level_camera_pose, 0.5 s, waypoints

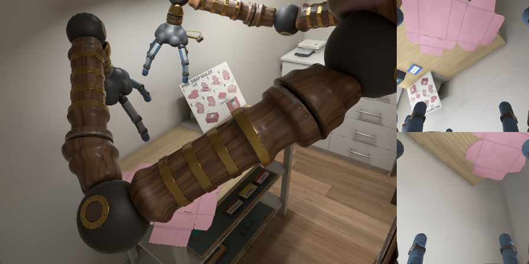R -170 403 1128, -31 95 1, -64 -20 -75, 195, tips 0 -110 179, 109 0 179, 0 109 179, -109 0 179. L -272 403 736, -4 95 31, -67 20 -71, 195, tips 0 110 179, 110 0 179, 0 -110 179, -110 0 179. Base. Camera 1683, -5 54 84, 100 10 0
R458601532469595501436480425195t500500500i500500500m500500500r500500500 L432601434496595531433520429195t500500500i500500500m500500500r500500500 B500500500

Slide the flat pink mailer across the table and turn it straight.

R458633532 L432633434
